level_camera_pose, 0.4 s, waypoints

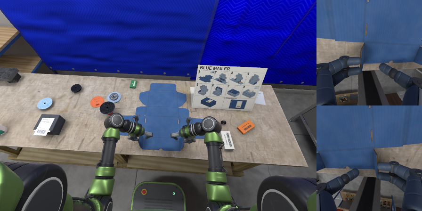R 130 820 291, -20 98 1, 98 20 -5, 36, tips 0 -29 130, 12 24 128, -12 24 128. L -93 821 300, 20 98 -1, 98 -20 -5, 36, tips 0 29 130, 12 -24 127, -12 -24 127. Base. Head 3 57. Camera 1793, 0 84 54, 100 0 0
R532705323480598501598520495036t500500500i500500500m500500500 L477705325520598499598480495036t500500500i500500500m500500500 B500500500 E500500

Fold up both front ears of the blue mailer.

R521712323466594501594534495036i500501503m500500503 L489712324534594498594466496037i500498503m500498503
